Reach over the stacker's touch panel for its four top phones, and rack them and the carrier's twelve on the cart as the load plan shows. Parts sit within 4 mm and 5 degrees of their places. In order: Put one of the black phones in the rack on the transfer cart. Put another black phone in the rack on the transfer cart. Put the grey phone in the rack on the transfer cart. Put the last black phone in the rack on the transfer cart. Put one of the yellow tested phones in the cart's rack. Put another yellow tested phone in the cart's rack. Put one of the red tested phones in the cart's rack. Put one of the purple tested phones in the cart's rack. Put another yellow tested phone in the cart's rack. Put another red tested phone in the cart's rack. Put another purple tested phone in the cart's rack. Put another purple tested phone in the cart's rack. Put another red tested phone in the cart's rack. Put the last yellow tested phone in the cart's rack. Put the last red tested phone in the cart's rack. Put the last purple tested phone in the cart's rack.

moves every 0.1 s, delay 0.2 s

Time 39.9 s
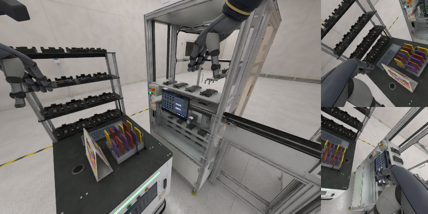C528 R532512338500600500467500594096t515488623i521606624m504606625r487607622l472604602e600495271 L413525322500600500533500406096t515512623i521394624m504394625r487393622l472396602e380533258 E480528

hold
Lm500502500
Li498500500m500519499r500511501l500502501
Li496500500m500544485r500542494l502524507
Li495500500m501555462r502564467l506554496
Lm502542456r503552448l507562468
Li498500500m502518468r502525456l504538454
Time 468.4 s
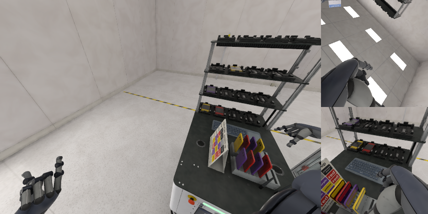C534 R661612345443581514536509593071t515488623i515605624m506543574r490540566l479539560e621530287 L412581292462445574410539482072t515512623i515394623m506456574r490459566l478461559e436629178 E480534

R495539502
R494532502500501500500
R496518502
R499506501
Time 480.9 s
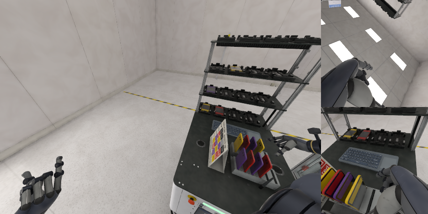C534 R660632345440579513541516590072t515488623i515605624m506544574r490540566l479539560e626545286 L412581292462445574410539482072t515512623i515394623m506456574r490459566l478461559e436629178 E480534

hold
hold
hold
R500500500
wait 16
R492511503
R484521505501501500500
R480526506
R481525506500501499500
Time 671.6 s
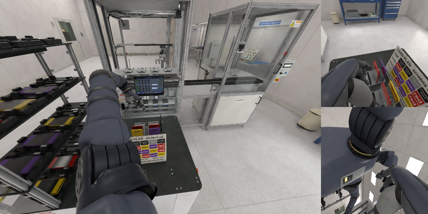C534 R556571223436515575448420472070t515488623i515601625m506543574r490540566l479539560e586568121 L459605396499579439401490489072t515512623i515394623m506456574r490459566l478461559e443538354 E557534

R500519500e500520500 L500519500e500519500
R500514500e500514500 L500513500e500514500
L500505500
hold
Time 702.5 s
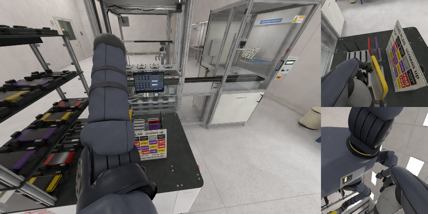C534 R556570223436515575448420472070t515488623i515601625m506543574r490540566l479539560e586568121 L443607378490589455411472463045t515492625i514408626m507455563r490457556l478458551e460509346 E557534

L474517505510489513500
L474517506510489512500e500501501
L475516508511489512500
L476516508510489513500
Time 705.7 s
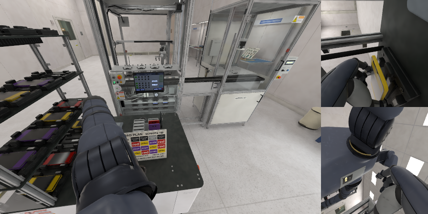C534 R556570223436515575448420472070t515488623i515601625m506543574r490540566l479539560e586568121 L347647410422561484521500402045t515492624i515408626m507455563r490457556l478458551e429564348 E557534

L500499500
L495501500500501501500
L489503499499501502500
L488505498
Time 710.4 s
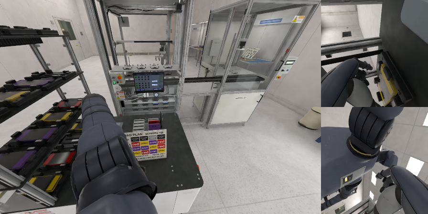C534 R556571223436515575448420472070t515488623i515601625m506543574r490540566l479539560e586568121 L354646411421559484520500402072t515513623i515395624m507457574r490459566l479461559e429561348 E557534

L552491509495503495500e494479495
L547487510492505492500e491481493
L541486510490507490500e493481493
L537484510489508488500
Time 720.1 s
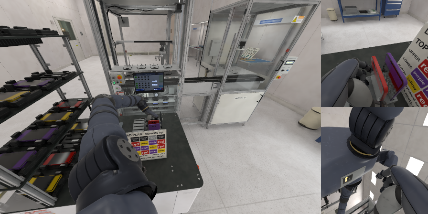C534 R556571223436515575448420472070t515488623i515601625m506543574r490540566l479539560e586568121 L488638388499580440401490488047t515493625i515405625m507457574r490459566l479461559e436564353 E557534

Lt501478498i501529498m500500497l501500497
Lt502477498m500500497r500500497l501500498
Lm500500497r500500497l500500498
Lm500500497l500500498
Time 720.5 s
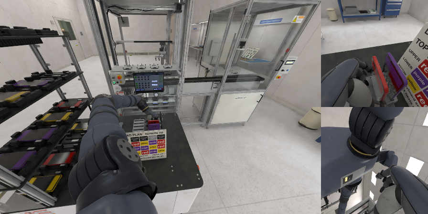C534 R556571223436515575448420472070t515488623i515601625m506543574r490540566l479539560e586568121 L488638388499580440401490488046t515494625i515409626m507457571r490460563l479461557e436564352 E557534

Lm500500497r500500497l500500498
L499497499
L499484499m500500497r499499497l500499498
L499470500
L499460500
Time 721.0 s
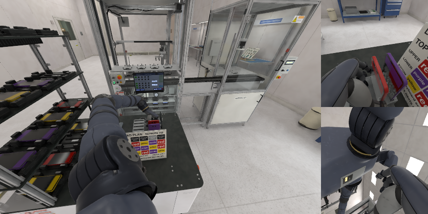C534 R556571223436515575448420472070t515488623i515601625m506543574r490540566l479539560e586568121 L488637388499580440401490488046t515494625i514409625m507457567r491460559l479461554e436564352 E557534

L500457499m500499498r500499498l500499499
L500455500
L500456500
L499455502
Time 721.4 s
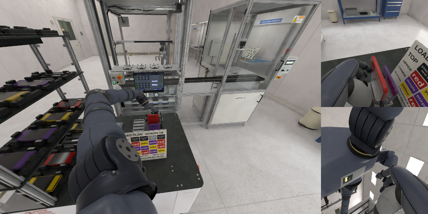C534 R556571223436515575448420472070t515488623i515601625m506543574r490540566l479539560e586568121 L488622388499580440401490488046t515494625i514410625m507456564r490459557l478459552e432556351 E557534

L496455504501498502500
L490455509503496504500e492491494
L483457513505494507500e492495494
L477463518507492509500t500476498m500499499r500499500l500499499e494493495
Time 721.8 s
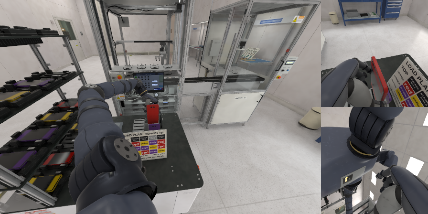C534 R556571223436515575448420472070t515488623i515601625m506543574r490540566l479539560e586568121 L487604389499580440401489487046t516494625i514410625m507456563r490458556l478459552e429550348 E557534

L472469522509490511500
L470473524509489512500
L470474523510489512500
L471475522510489512500
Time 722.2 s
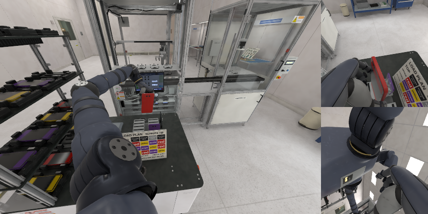C534 R556571223436515575448420472070t515488623i515601625m506543574r490540566l479539560e586568121 L478588397495586449406479474047t515494625i514410625m507455562r490458556l478458551e426547346 E557534

L471475521510489513500
L470476520510490513500
L470476519510490513500
L470477518510489512500e501483497
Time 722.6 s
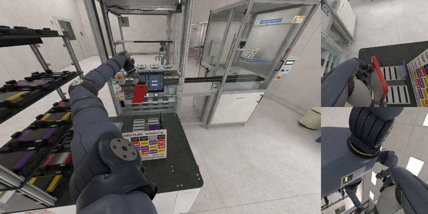C534 R556571223436515575448420472070t515488623i515601625m506543574r490540566l479539560e586568121 L464577407487591460417468455047t515494625i514410625m507455562r490457556l478458551e426545346 E557534

L471478517510489512500e500474494
L471477515510490513500
L471477514510490513500
L470478514510489513500
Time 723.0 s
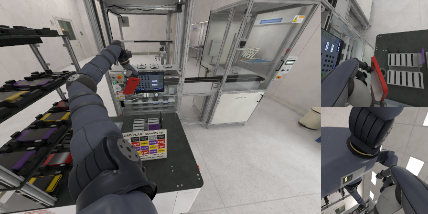C534 R556571223436515575448420472070t515488623i515601625m506543574r490540566l479539560e586568121 L451567415476592470432462437047t515494625i514410625m507455562r490457556l478458551e427538345 E557534

L469480512510489513500
L468481511510489513500
L469480509510490512500
L469481507510490512500
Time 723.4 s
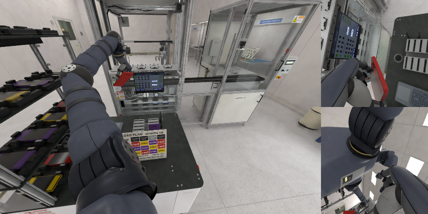C534 R556571223436515575448420472070t515488623i515601625m506543574r490540566l479539560e586568121 L437558422463590478451461422047t515494625i514410625m507455562r490457556l478458551e427530342 E557534

L469482505510489513500
L468483503510489513500
L468484502510489513500
L468485499510489512500
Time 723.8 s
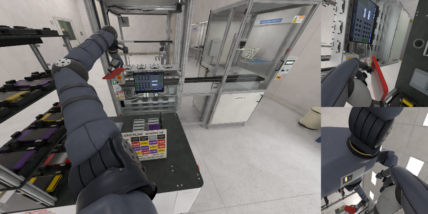C534 R556571223436515575448420472070t515488623i515601625m506543574r490540566l479539560e586568121 L423550426450585484471466411047t515494625i514410625m507455562r490457556l478458551e426526340 E557534

L467486496510489513500
L467487493510489513500
L466488490509489513500
L466490487509489512500
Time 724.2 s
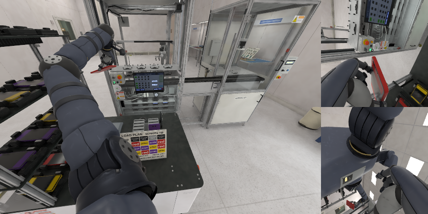C534 R556571223436515575448420472070t515488623i515601625m506543574r490540566l479539560e586568121 L409544426437577487492476403047t515494625i514410625m507455562r490457556l478458551e422523335 E557534

L465492483509490512500
L461494480509490511500
L457496479508491510500
L454499484505495507500
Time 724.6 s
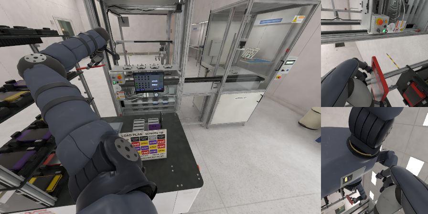C534 R556571223436515575448420472070t515488623i515601625m506543574r490540566l479539560e586568121 L393539420427566486511490401047t515494625i514410625m507455562r490457556l478458551e416521327 E557534

L453501490502498503500
L452502494
L453502495
L456502495
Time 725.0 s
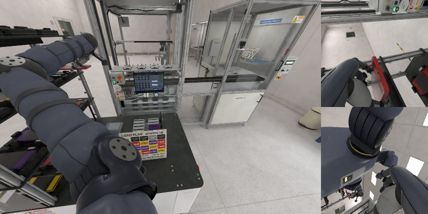C534 R556571223436515575448420472070t515488623i515601625m506543574r490540566l479539560e586568121 L374539414422560484520500402047t515494625i514410625m507455562r490457556l478458551e410522320 E557534

L460501495
L466500495
L472500496
L484499498
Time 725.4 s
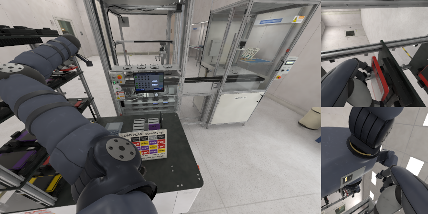C534 R556570223436515575448420472070t515488623i515601625m506543574r490540566l479539560e586568121 L354540412422560484520500402047t515494625i514410625m507455562r490457556l478458551e408526319 E557534

L495499500
hold
hold
hold
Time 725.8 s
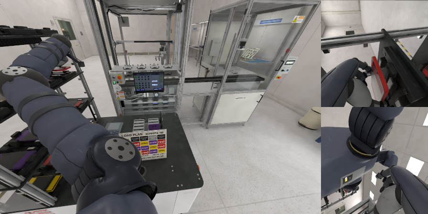C534 R556570223436515575448420472070t515488623i515601625m506543574r490540566l479539560e586568121 L347540411422560484520500402047t515494625i514410625m507455562r490457556l478458551e408527320 E557534

Lt499476498i503526499
L496501498
L490504496
L487507496500499501500
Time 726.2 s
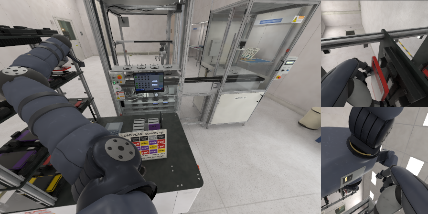C534 R556571223436515575448420472070t515488623i515601625m506543574r490540566l479539560e586568121 L347540411422560484520500402047t515494625i515410626m507455562r490457556l478458551e408527320 E557534

L490507497
L495508499
L499509500t502476498i501526498
L501509500e499499497
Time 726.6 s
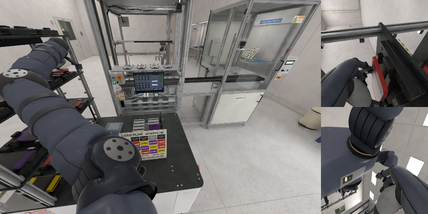C534 R556570223436515575448420472070t515488623i515601625m506543574r490540566l479539560e586568121 L342543410421559483521500402047t514494625i516410626m507455562r490457556l478458551e407529320 E557534

L501508499e498500497
L500505499e499501498
hold
hold
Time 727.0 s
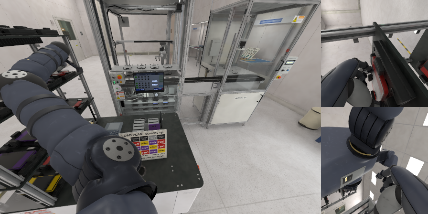C534 R556570223436515575448420472070t515488623i515601625m506543574r490540566l479539560e586568121 L342547410421559483521500402047t515494625i516410626m507455562r490457556l478458551e406530319 E557534

hold
Lt501488500i500513500
Lt500499500i501500500
Lt500501500i500498500
Lt499502500i500497500
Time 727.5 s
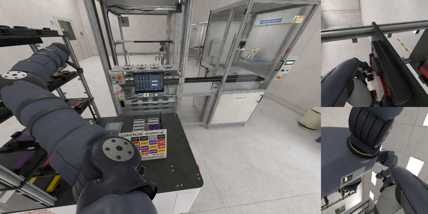C534 R556570223436515575448420472070t515488623i515601625m506543574r490540566l479539560e586568121 L342547410421559484521500402048t515495625i516409626m507455562r490457556l478458551e406530319 E557534

Lt500503500i500497500
Lt500509500i500493500m500501503r500501502l500501501
Lt500515498i500489498m500502507r500503503l501503503
Lm500502508r500502506l501502506
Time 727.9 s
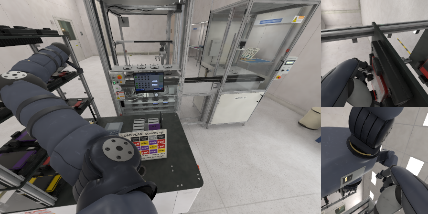C534 R556571223436515575448420472070t515488623i515601625m506543574r490540566l479539560e586568121 L342547410421559484521500402053t515498625i516405626m507455562r490457556l478458551e406530319 E557534

L500500499m500501507l501501503
Lm500500505r500500503l500500502
Li499499500r500500502l500500502
Lm500500502r500500502
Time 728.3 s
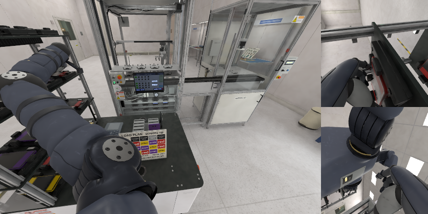C534 R556570223436515575448420472070t515488623i515601625m506543574r490540566l479539560e586568121 L342547410421559483521500402070t515511623i516395624m507457571r490460562l479460555e406530319 E557534

Lr500500502
Lr500500502l500500502
Lr500500502
hold
Ll501500501
hold
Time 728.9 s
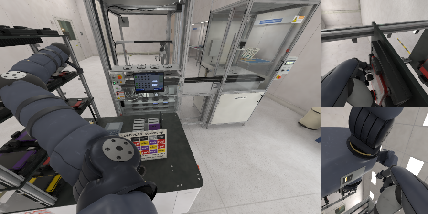C534 R556570223436515575448420472070t515488623i515601625m506543574r490540566l479539560e586568121 L342547410421559483521500402071t515512623i515394624m507457574r490460565l478460559e406530319 E557534

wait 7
L500499500
hold
L500499500
L505493501
L513483501
L527480502
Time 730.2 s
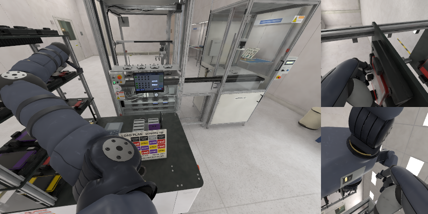C534 R556570223436515575448420472070t515488623i515601625m506543574r490540566l479539560e586568121 L342547410421559483521500402071t515512623i515394624m507457574r490460566l479461559e406530319 E557534

L542485504
L552492505
L555496505500500499500
L554501505498502497500
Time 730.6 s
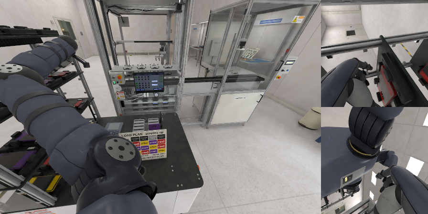C534 R556571223436515575448420472070t515488623i515601625m506543574r490540566l479539560e586568121 L355540411421559484520500402071t515512623i515394624m507457574r490460566l479461559e407525318 E557534

L553509502496505495500
L550517499494507492500
L545524496492509489500
L542528495490510487500
